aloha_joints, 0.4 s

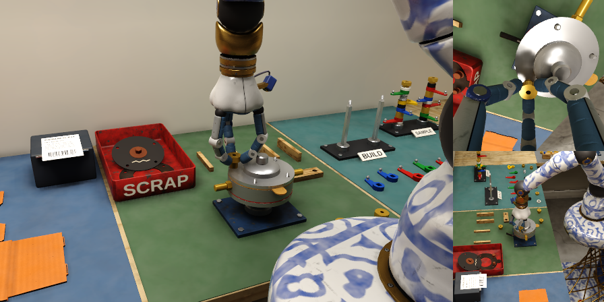R joints -35 33 -44 116 33 44 168, 468 -7 119, 0 0 -100, -96 29 0, 19, tips 0 -18 146, 15 8 146, -15 8 146. Torso joints 573. Base. Camera -65 379 429, 75 -52 -42, -56 -83 3
[-0.612, 0.569, -0.771, 2.027, 0.567, 0.767, 2.930, 0.13, 0.000, -0.018, 0.146, 0.015, 0.008, 0.146, -0.015, 0.008, 0.146, 0.573, 0.000, 0.000, 0.000]

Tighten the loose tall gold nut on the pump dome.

[-0.623, 0.565, -0.788, 2.023, 0.569, 0.783, 2.739, 0.15, 0.000, -0.019, 0.146, 0.017, 0.009, 0.146, -0.016, 0.010, 0.146, 0.572, 0.000, 0.000, 0.000]
